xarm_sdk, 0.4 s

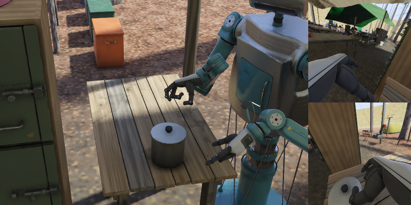R 478 -29 223, 56 45 -70, 59 -81 -4, 32, tips 16 15 108, 16 79 109, 6 43 74. L 501 261 203, 56 -56 -61, -71 -71 0, 62, tips 15 5 125, 15 -99 126, 6 -44 74. Base. Camera 1117 1037 992, -39 -76 -53, -90 44 2
right.set_servo_cartesian([477.7, -29.2, 222.9, -176.4, -45.6, 33.5])
right.set_gripper_position(282)
right.move_thumb(15.7, 14.6, 108.0)
right.move_index(15.5, 79.4, 109.0)
right.move_middle(6.1, 43.4, 73.8)
left.set_servo_cartesian([501.0, 260.9, 203.0, 180.0, -52.2, -45.1])
left.set_gripper_position(545)
left.move_thumb(14.9, 5.0, 124.9)
left.move_index(15.0, -99.2, 125.6)
left.move_middle(6.3, -43.9, 73.9)
base.move(0.0, 0.0, 0.0)

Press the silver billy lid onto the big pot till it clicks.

finish()
